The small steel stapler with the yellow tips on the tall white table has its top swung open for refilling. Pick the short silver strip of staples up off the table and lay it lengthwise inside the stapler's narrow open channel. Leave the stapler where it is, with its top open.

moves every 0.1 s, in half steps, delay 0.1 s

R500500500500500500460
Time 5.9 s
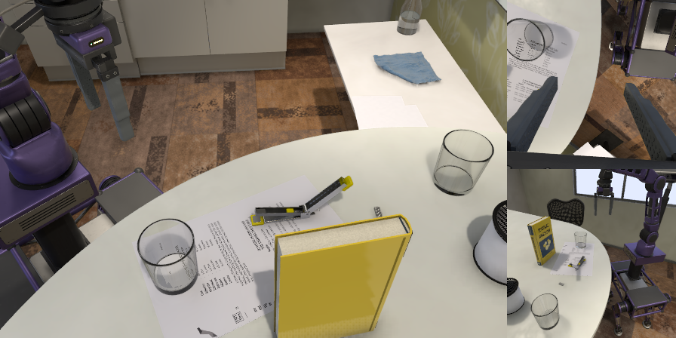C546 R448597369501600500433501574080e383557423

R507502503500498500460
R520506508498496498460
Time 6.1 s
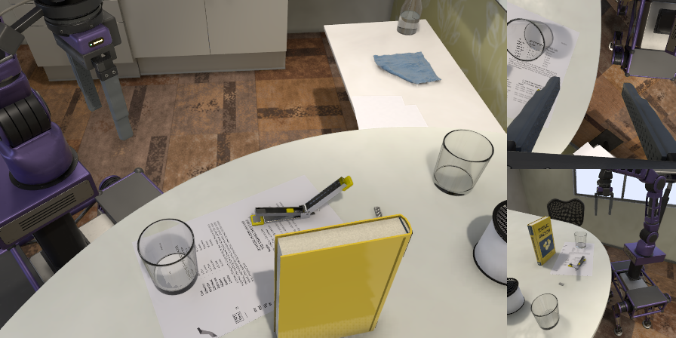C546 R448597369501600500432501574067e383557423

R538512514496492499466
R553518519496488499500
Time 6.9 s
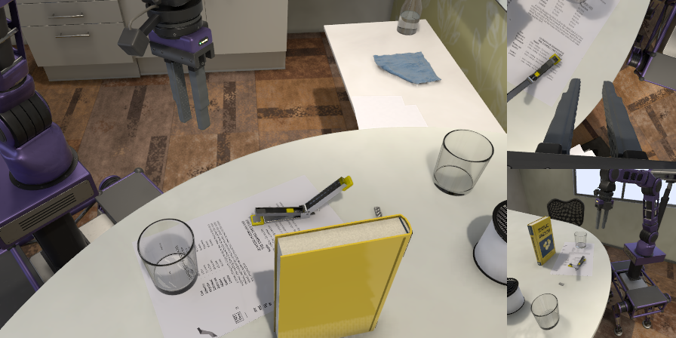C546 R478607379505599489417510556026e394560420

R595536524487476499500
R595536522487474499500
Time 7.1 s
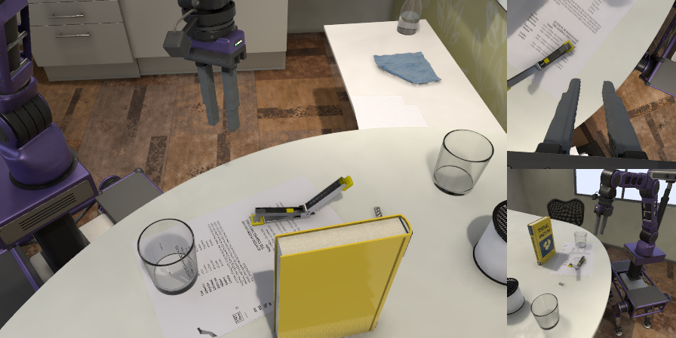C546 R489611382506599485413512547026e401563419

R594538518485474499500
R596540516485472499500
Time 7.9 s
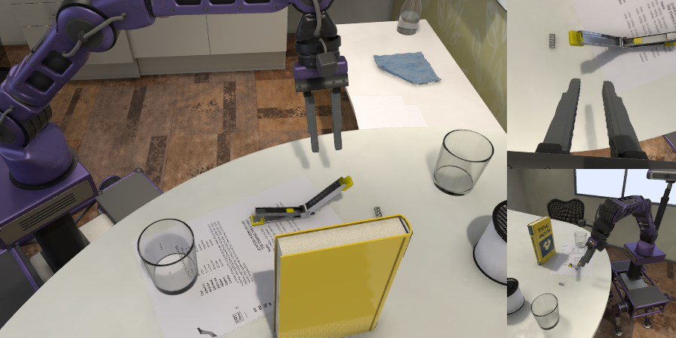C546 R531630385514592464401514498026e433584418

R576550463474460510500
R560546456474462510500
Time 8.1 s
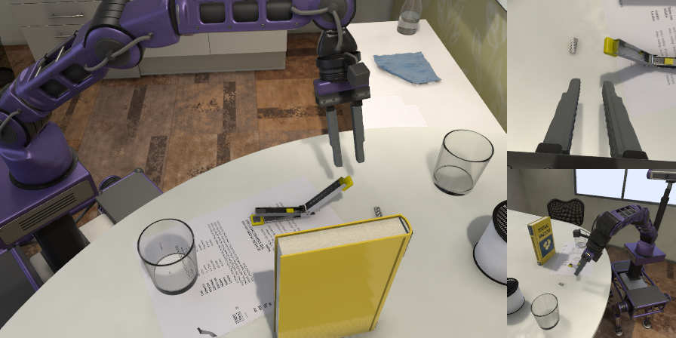C546 R540636382517589457402510482026e441593419

R541536456477470507500
R526526461487482505500
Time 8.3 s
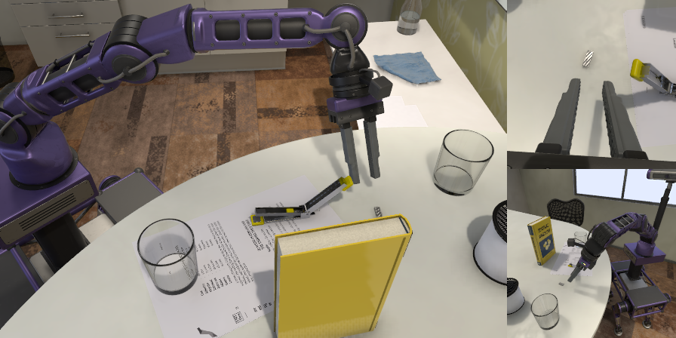C546 R546641377520585451405503468026e446600419

R514518470494492501500
R508512480
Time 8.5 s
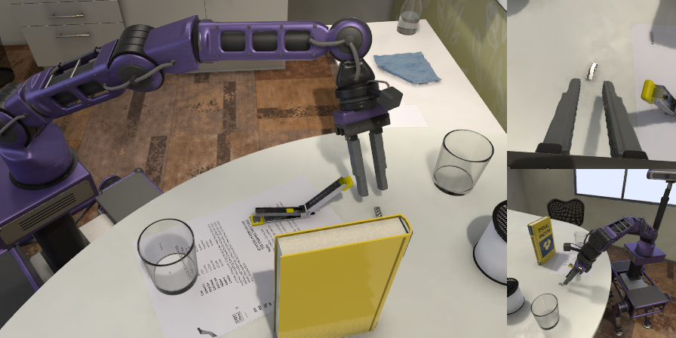C546 R548644373521583449407500463026e449604419

R502504489
R502502498500500500500
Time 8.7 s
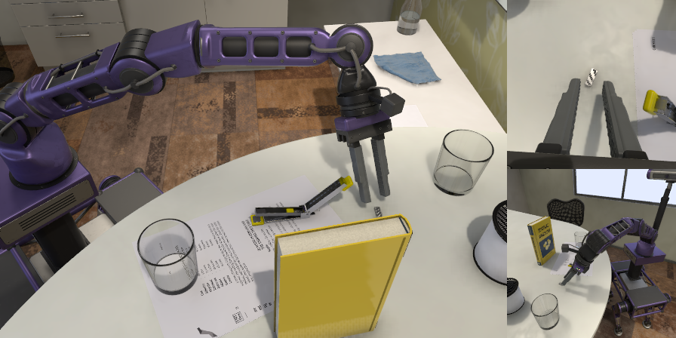C546 R549645372521583449407500462026e449606418

hold
hold
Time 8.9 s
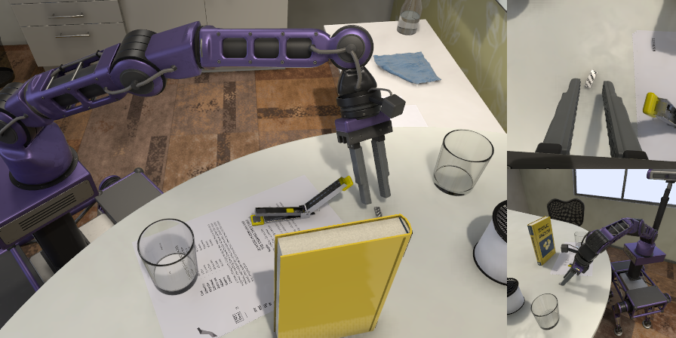C546 R549645371521583449407500462026e449606418

R500500500500500500497
R502502498
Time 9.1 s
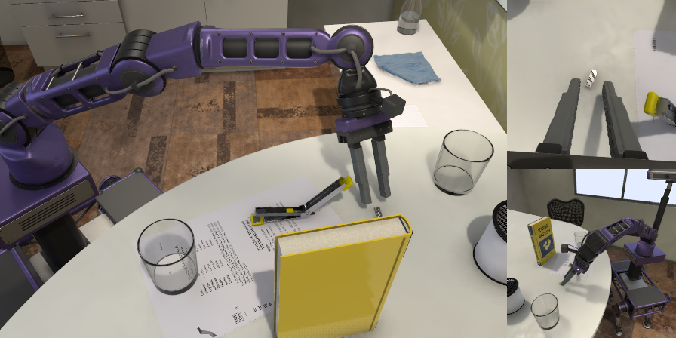C546 R549645372521583449407500462024e449606418

R503504493500498500500
R504504491500496500500
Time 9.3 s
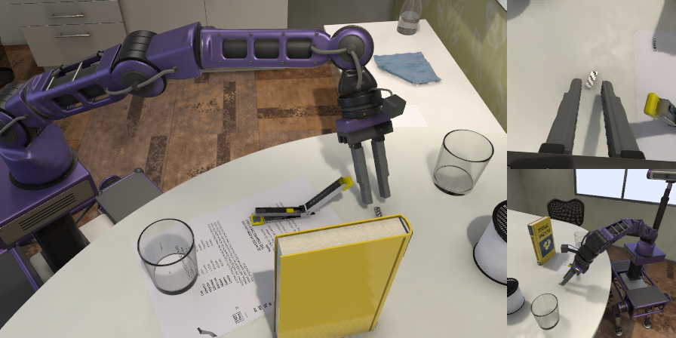C546 R549645371522583449408500462023e450606418

R504504491500494500500
R504506491500494500500
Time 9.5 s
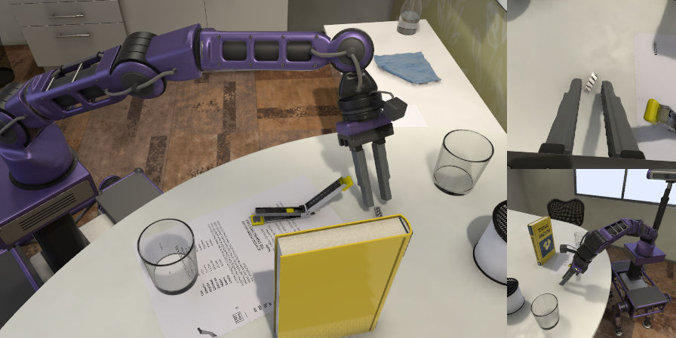C546 R549645370523583449408500460023e449607417

R504506491500496500500
R504506491500496500500
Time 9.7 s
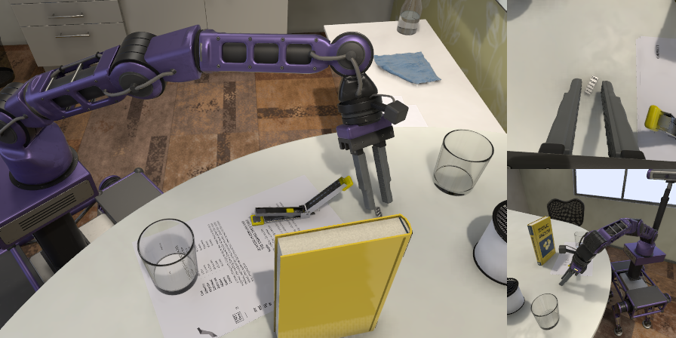C546 R550646369523583449409500458023e449606416

R505508493500496502500
R503506493500496500500
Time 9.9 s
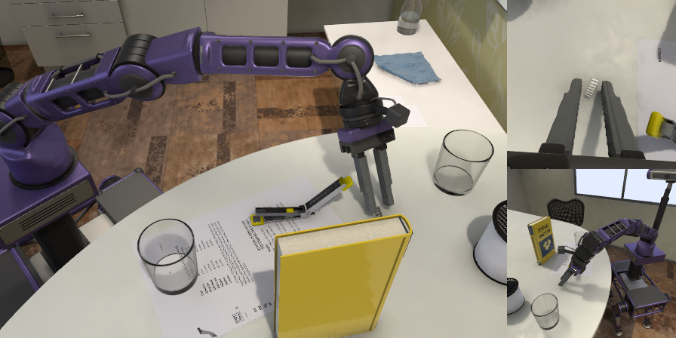C546 R550647368524583450410500457023e449607416

R505508493500496500500
R500506492
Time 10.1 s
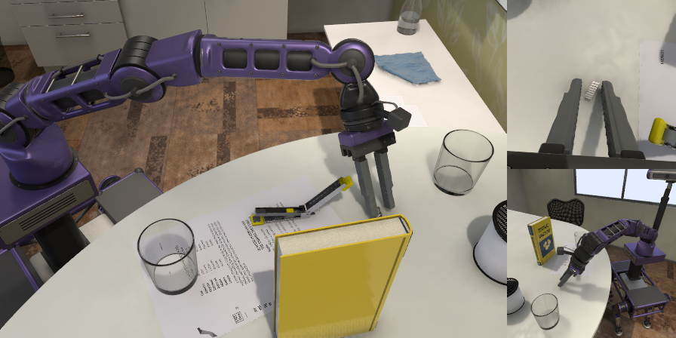C546 R551648367525583450410500456023e449607415

R502512498
R500508500
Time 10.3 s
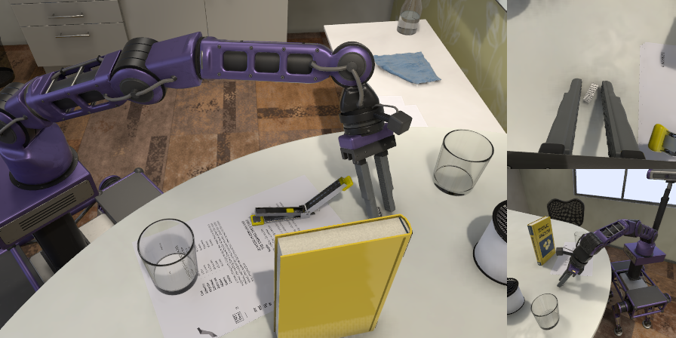C546 R551649367525583450411500455023e449608414

R502506500
R502508500
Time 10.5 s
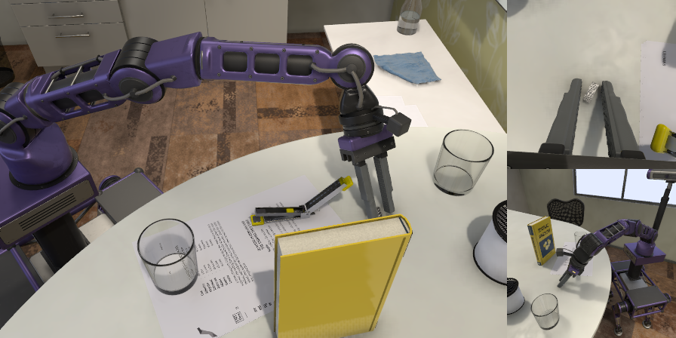C546 R551649367525583450411500455023e449608414

R500500500
hold
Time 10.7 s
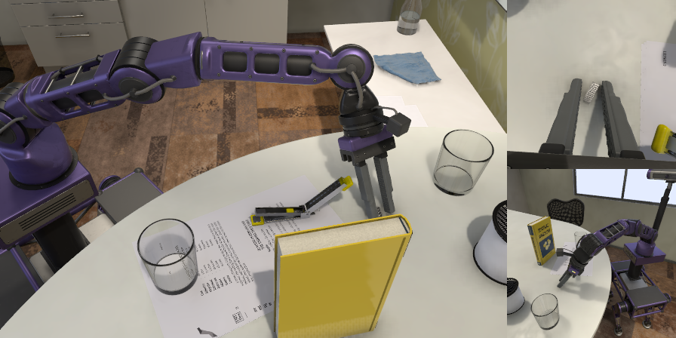C546 R551649367525583450411500455023e449608414

hold
hold
hold
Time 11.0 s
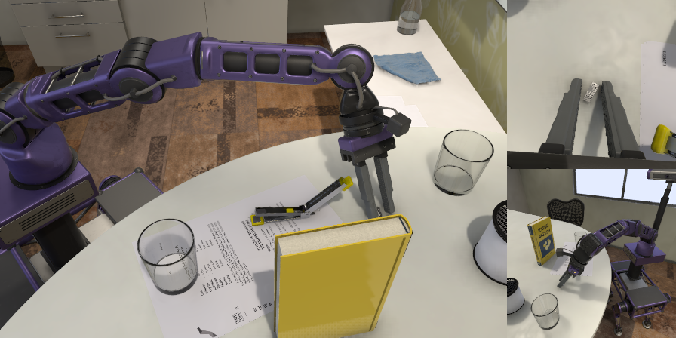C546 R551649367525583450411500455023e449608414

hold
hold
R500498500500500500487
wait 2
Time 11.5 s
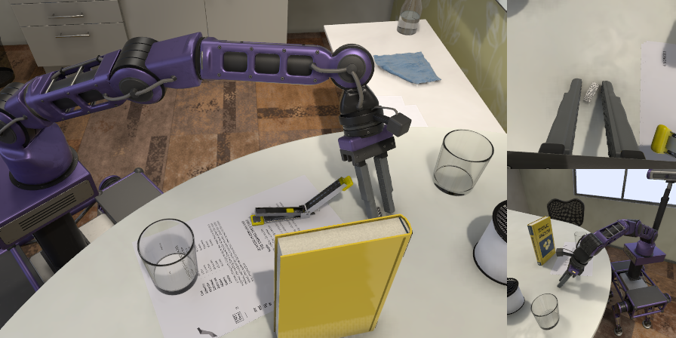C546 R551649367525583450411500455019e449608414

hold
hold
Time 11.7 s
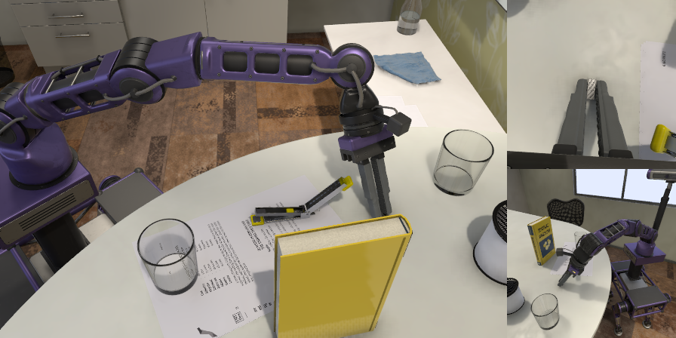C546 R551649367525583450411500455010e449608414

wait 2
R500498500500500500503
hold
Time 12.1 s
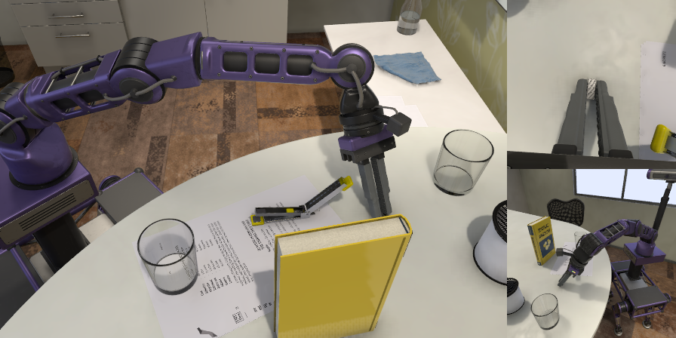C546 R551649367525583450411500455011e449608414

R500498500500500500495
hold
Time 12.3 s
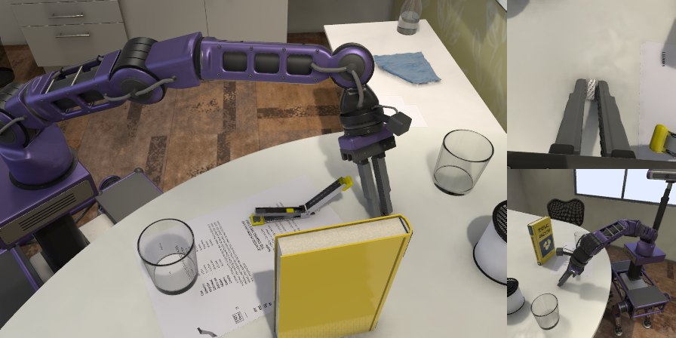C546 R551649367525583450411500455013e449608414

hold
R500500500500500500497
